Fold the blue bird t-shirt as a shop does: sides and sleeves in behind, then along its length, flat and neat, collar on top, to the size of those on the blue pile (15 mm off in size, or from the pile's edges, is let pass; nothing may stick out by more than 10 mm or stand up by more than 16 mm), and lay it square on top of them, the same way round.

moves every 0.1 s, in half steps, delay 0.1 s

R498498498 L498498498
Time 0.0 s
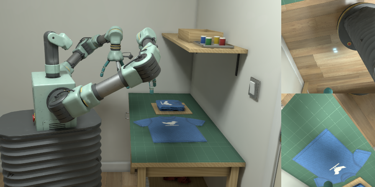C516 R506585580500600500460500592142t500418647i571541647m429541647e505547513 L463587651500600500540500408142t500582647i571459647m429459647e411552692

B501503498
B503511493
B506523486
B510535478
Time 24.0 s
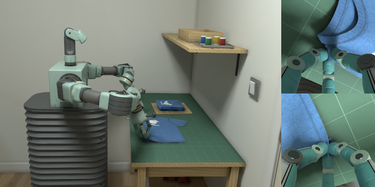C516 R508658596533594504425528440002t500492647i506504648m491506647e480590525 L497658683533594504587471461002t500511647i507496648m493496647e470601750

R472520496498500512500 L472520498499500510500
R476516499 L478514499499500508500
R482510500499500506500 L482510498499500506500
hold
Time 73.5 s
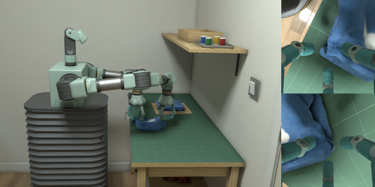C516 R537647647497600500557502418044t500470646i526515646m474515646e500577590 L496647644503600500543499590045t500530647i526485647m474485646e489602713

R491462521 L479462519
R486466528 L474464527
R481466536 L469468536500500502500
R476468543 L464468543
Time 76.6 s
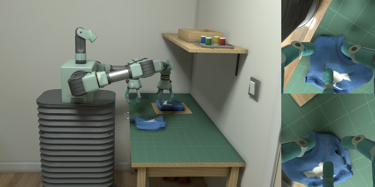C516 R538637689498600499556500417044t500470646i526515646m474515646e505570624 L491636685501600499543501590045t500531647i526485647m474485646e493596749

hold
hold
hold
hold
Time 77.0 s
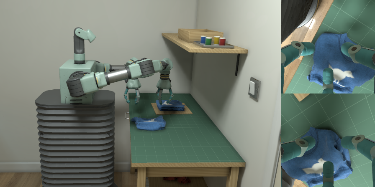C516 R536635685498600500556501417044t500470646i526515646m474515646e505570623 L489635681501600500544499590045t500530647i526485647m474485646e492596748

hold
hold
hold
hold
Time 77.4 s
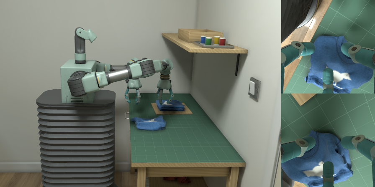C516 R537636686498600500556501417044t500470646i526515646m474515646e505570624 L490636682501600500544500590045t500530647i526485647m474485646e492596749

hold
hold
R498506498 L498506498
R497514495 L497514495
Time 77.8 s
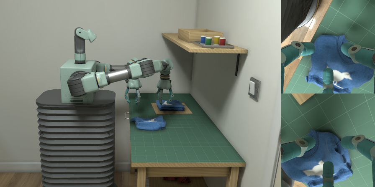C516 R537636686498600500556501417044t500470646i526515646m474515646e505570624 L490636682501600500544500590045t500530647i526485647m474485646e492596749

R495526491 L495526493
R495536489 L495536491
R495544489500500498500 L495544491
R495548489 L495548491
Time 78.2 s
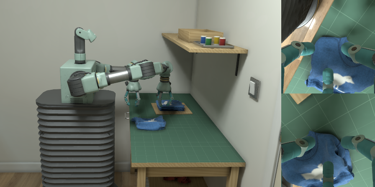C516 R537642685498600500556501417044t500470646i526515646m474515646e506573622 L489642681501600500544500590045t500530647i526485647m474485646e492600748

R495548489 L495548491
R495548489 L495548491500498502500
R495548489500498498500 L495548491
R495548489 L495548491
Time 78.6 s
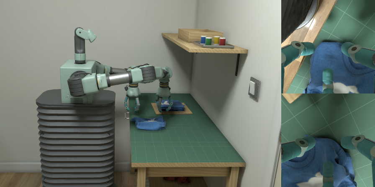C516 R536651683499600500556500417044t500470646i526515646m474515646e507578620 L489650680500600500543500590045t500530647i526485647m474485646e492607748

R495546489 L495548491
R495544489 L495546491
R495536491 L497538494
R497528494 L497528495
